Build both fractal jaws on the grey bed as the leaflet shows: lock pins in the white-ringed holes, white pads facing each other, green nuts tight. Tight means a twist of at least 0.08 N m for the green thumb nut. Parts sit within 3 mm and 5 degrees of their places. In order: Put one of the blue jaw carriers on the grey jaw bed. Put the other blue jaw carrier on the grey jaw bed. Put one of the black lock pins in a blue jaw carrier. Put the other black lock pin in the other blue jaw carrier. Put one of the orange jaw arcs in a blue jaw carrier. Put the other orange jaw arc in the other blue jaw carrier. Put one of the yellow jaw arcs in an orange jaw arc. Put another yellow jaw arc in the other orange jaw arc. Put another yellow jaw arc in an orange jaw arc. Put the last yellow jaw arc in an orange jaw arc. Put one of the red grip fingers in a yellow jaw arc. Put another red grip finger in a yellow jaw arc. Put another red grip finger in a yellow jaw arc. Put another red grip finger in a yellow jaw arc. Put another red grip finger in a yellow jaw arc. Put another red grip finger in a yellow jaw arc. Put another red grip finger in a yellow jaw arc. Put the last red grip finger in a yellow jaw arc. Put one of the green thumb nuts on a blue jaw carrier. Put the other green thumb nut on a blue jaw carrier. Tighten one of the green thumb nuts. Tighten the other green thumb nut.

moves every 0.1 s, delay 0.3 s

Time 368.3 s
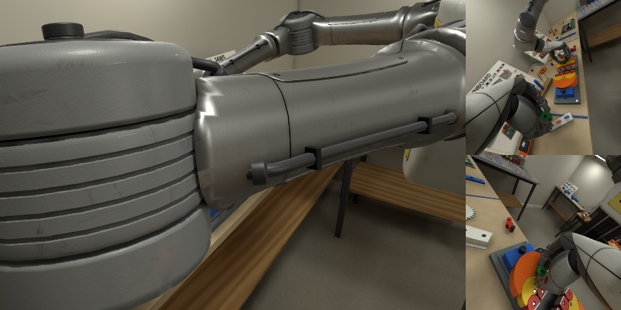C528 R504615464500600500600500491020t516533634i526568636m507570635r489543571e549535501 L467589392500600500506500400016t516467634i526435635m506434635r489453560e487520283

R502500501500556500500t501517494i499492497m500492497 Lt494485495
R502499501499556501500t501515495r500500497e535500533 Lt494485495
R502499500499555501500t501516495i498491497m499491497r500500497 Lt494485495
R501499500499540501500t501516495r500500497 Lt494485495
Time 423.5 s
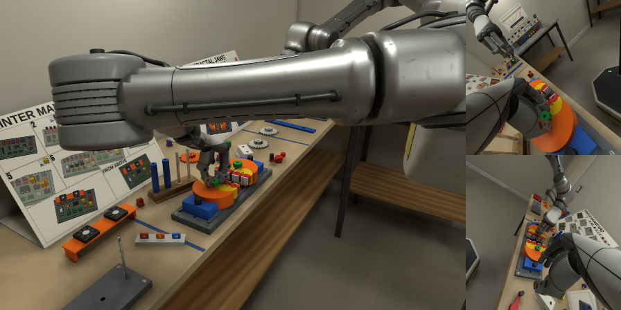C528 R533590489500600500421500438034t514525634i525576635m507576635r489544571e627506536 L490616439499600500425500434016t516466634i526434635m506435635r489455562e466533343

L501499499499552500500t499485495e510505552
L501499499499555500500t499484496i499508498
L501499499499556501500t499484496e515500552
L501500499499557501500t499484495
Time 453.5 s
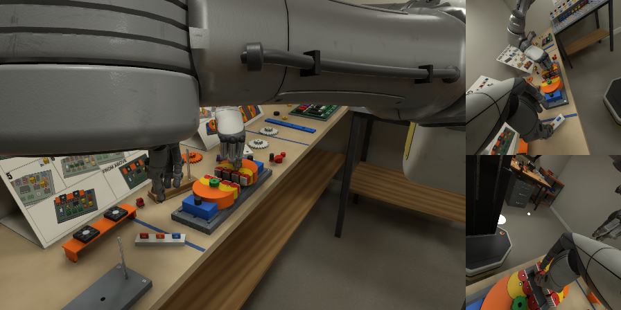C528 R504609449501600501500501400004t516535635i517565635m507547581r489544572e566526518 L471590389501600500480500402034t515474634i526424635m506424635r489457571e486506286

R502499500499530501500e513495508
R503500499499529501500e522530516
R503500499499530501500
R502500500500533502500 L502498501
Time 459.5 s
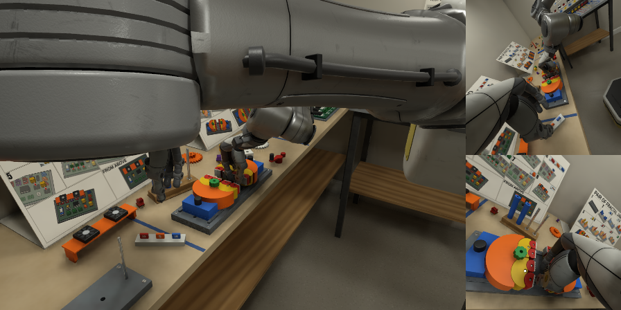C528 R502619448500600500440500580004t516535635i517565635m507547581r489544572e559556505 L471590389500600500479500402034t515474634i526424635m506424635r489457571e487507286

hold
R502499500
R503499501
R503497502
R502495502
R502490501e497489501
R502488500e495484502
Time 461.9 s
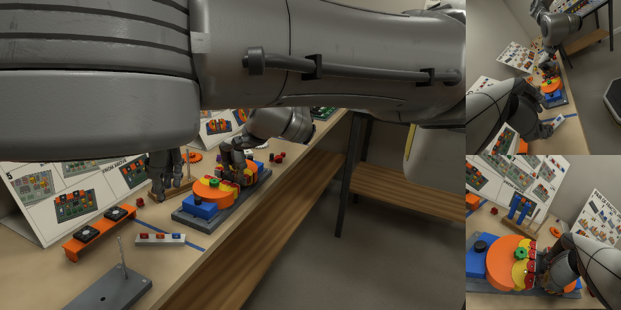C528 R502619448500600500440500580004t516535635i517565635m507547581r489544572e558554505 L471590389501600500479500402034t515474634i526424635m506424635r489457571e487507286

R502499500
R503499501
R503497502
R502495502
R502491501
R503488501
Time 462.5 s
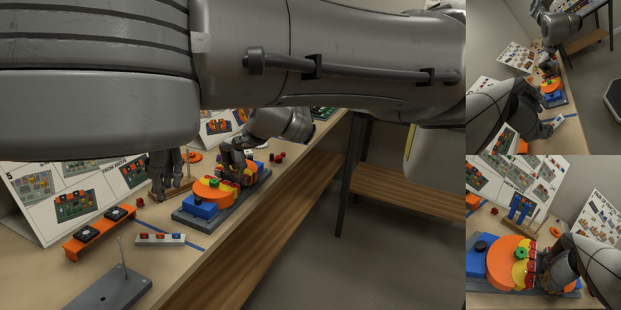C528 R502619448500600500440500580004t516535635i517565635m507547581r489544572e558554505 L471590389501600500479500402034t515474634i526424635m506424635r489457571e487507286

R503490500
hold
R501499500
hold
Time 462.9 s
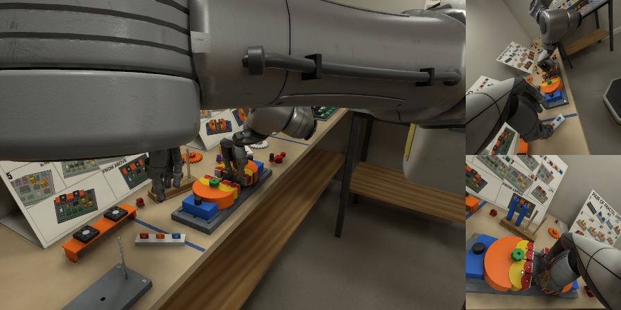C528 R503616448500600500440500580004t516535635i517565635m507547581r489544572e558552506 L471590389501600500479500402034t515474634i526424635m506424635r489457571e487507286

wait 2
R501504500
R501509501e499502498
R501510501
R500506500
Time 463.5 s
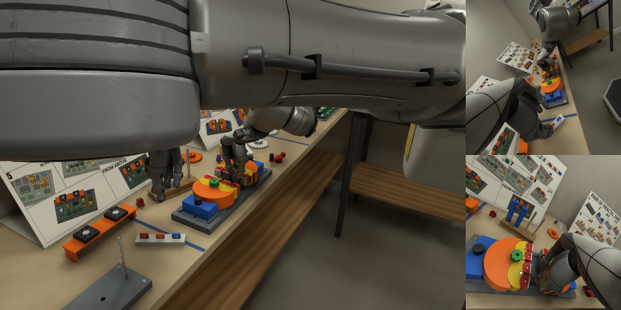C528 R503615448500600500440500580004t516535635i517565635m507547581r489544572e558552506 L471590389501600500479500402034t515474634i526424635m506424635r489457571e487507286

R500503499
R499501499
R499500499
R500499499
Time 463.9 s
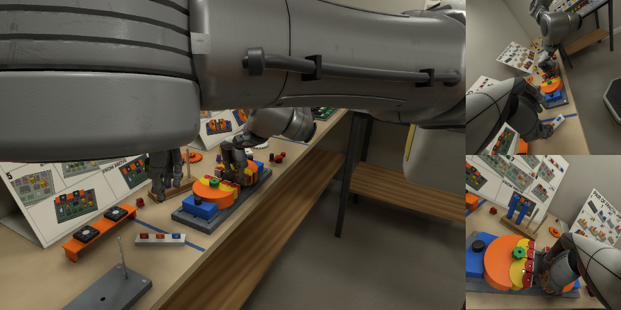C528 R502619448500600500440500580004t516535635i517565635m507547581r489544572e558553506 L471590389501600500479500402034t515474634i526424635m506424635r489457571e487507286

hold
hold
R501499500
hold
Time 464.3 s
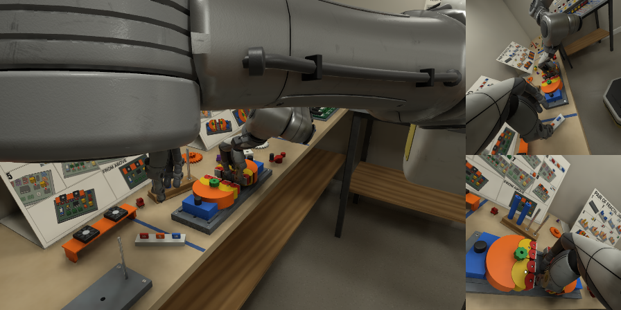C528 R502619448500600500440500580004t516535635i517565635m507547581r489544572e557553505 L471590389500600500479500402034t515474634i526424635m506424635r489457571e487507286

R502499500
R503499501
R503497502
R502495502
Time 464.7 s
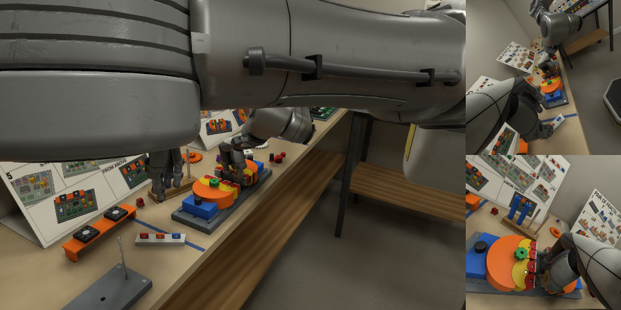C528 R502619448500600500440500580004t516535635i517565635m507547581r489544572e557553505 L471590389500600500479500402034t515474634i526424635m506424635r489457571e487507286

R502490501
R503488501
R502491501
hold
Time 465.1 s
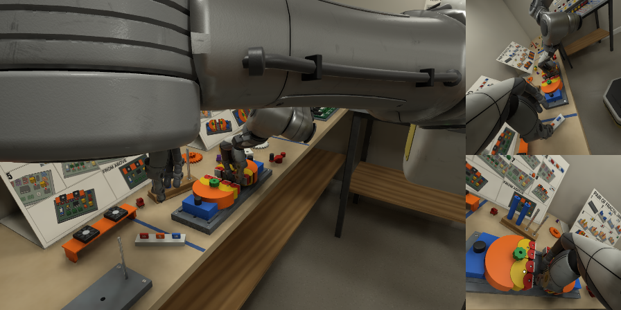C528 R502618448500600500440500580004t516535635i517565635m507547581r489544572e558553506 L471590389500600500479500402034t515474634i526424635m506424635r489457571e487507286

R501499500
hold
hold
R496488502500491500500
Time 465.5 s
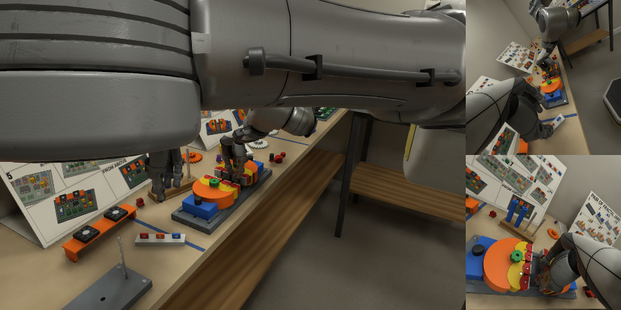C528 R502615449500600500440500580004t516535635i517565635m507547581r489544572e558551506 L471590389501600500479500402034t515474634i526424635m506424635r489457571e487507286

R490479504500481500500e505473514
R485482506500473500500e510470519
R482491507500467500500e515476520
R481496508499465500500e518480520
R480497508499464501500e518482518
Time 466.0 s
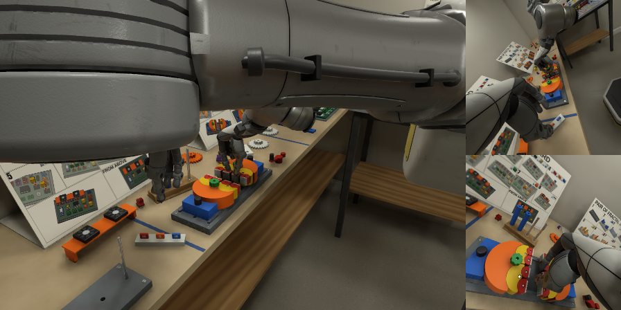C528 R500611449500600500430500571004t516535635i517565635m507547581r489544572e559546509 L471590389501600500479500402034t515474634i526424635m506424635r489457571e487506286

R480497508499464501500e517484516
R482497508499466501500e513483512
R485497507499471501500
R488498505499477501500
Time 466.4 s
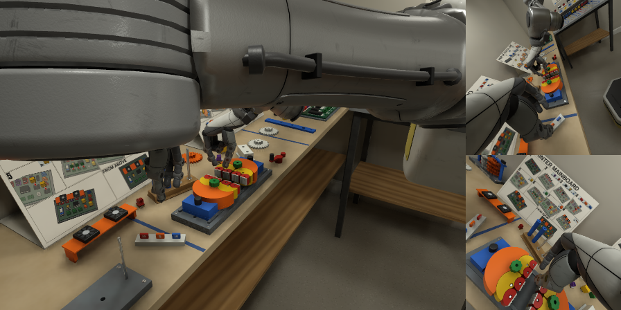C528 R492609452501600501405501530004t516535635i517565635m507547581r489544572e564537516 L471590389501600500479500402034t515474634i526424635m506424635r489457571e487506286

R492499504499484501500
R495498503499489501500
R497499502499493500500
R499499501499496500500
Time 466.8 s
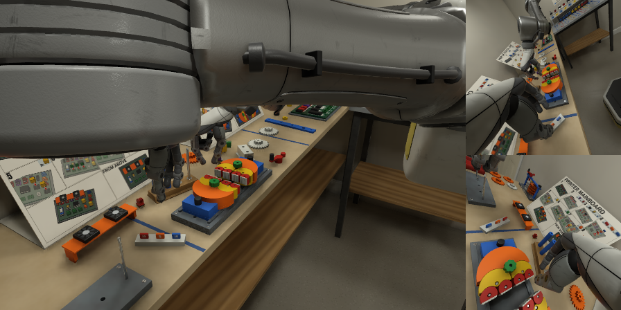C528 R485609454501600501401501489004t516535635i517565635m507547581r489544572e568530519 L471590389500600500479500402034t515474634i526424635m506424635r489457571e487506286

R500499501
R501499501500499500500
hold
hold
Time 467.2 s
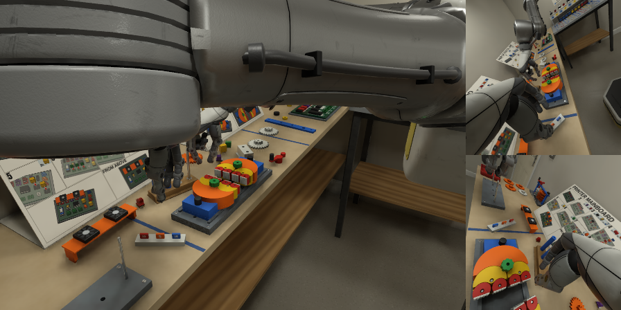C528 R483609455500600500403500477004t516535635i517565635m507547581r489544572e568528519 L471590389500600500479500402034t515474634i526424635m506424635r489457571e486506286

R506485504
R513473510500499501500
R525473519500498501500e525475515
R537483528500497500500e536477520
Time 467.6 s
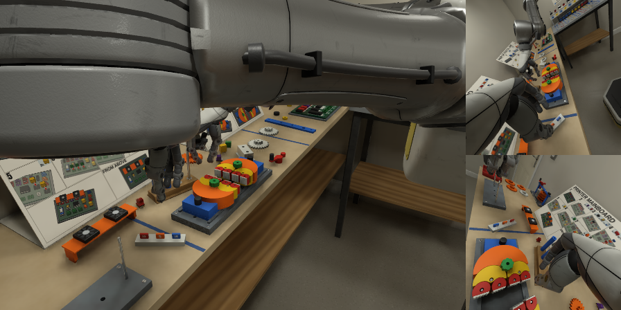C528 R482608455500600500403501476004t516535635i517565635m507547581r489544572e568527519 L471590389500600500479500402034t515474634i526424635m506424635r489457571e487506286

R543489533500497499500
R543490535500497499500
R544493535499497499500
R544492534499496499500
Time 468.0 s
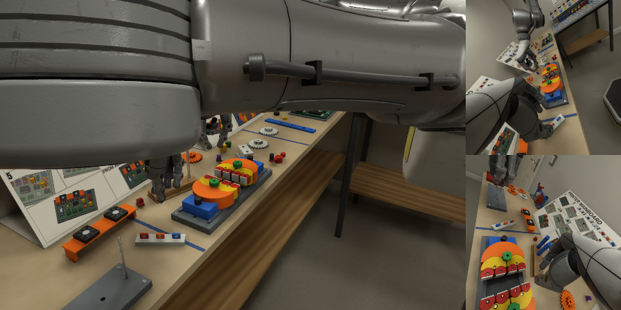C528 R491599462499600501404499474004t516535635i517565635m507547581r489544572e578519526 L471590389501600500479500402034t515474634i526424635m506424635r489457571e487507286

R544492534500496499500e549478509
R544492534500497499500e550476506
R544492534500497499500e549476502
R544492534500496499500e548475498
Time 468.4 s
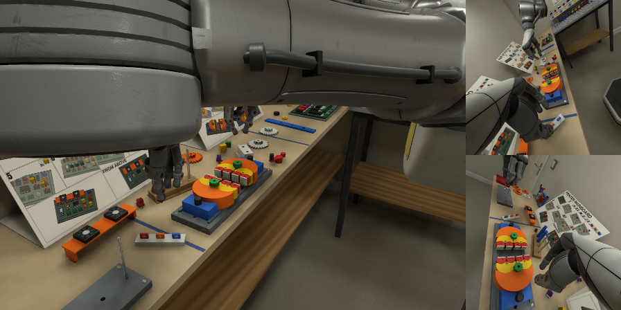C528 R509596477499600500405499469004t516535635i517565635m507547581r489544572e600512534 L471590389501600500479500402034t515474634i526424635m506424635r489457571e487506286

R543492534500496499500e546474495
R542493533500497499500e542475492
R535494528500498499500
R526495521500498499500
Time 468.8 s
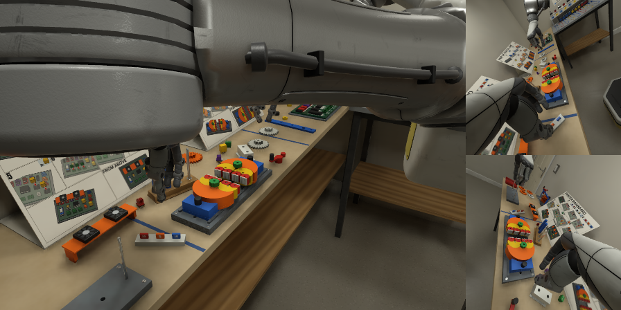C528 R527592491499600500407499464004t516535635i517565635m507547581r489544572e622503535 L471589389501600500479500402034t515474634i526424635m506424635r489457571e487506286

R514497511
R506499503
hold
hold
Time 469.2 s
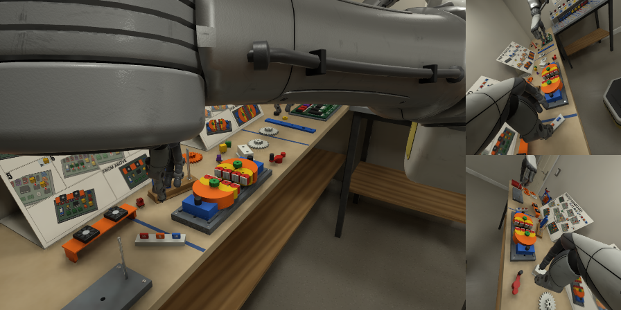C528 R541590503499600500408499461004t516535635i517565635m507547581r489544572e638495532 L471589389500600500479500402034t515474634i526424635m506424635r489457571e486506286

hold
hold
hold
R501500499
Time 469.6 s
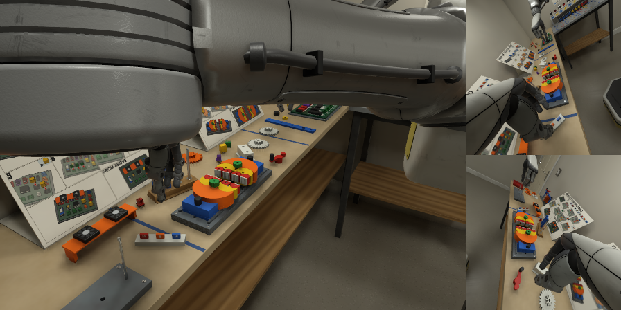C528 R542590504500600500408500461004t516535635i517565635m507547581r489544572e639494532 L471590389501600500479500402034t515474634i526424635m506424635r489457571e486506286

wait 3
Rt500497499i500504500
Rt499494499i499507500
Rt498491500i499510500
Rt498490500i499511500
hold
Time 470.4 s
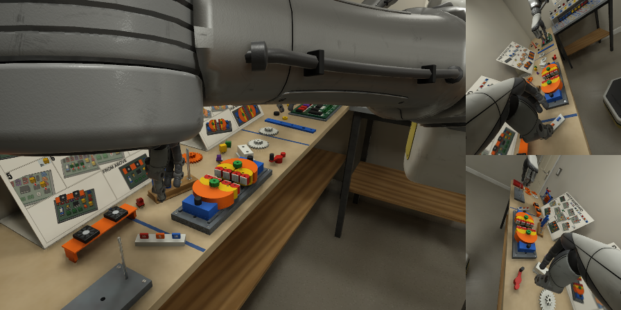C528 R542590504500600500408500461006t516534634i517567635m507547581r489544572e639494532 L471589389500600500479500402034t515474634i526424635m506424635r489457571e486506286

Ri500504500
hold
hold
hold
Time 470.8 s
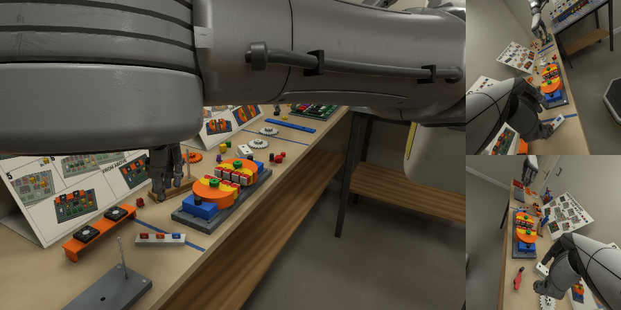C528 R542590504500600500408500461023t514524634i516578635m507547581r489544572e639494532 L471589389500600500479500402034t515474634i526424635m506424635r489457571e486506286

hold
hold
hold
hold
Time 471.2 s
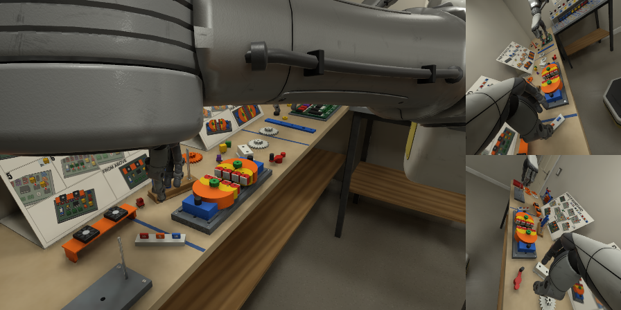C528 R542590504500600500408500461023t514523634i516579635m507547581r489544572e639494532 L471589389500600500479500402034t515474634i526424635m506424635r489457571e486506286

hold
hold
hold
hold
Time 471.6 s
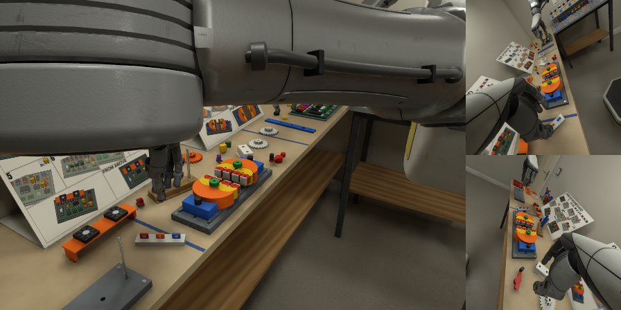C528 R542590504500600500408500461023t514523634i516579635m507547581r489544572e639494532 L471589389500600500479500402034t515474634i526424635m506424635r489457571e486506286

done
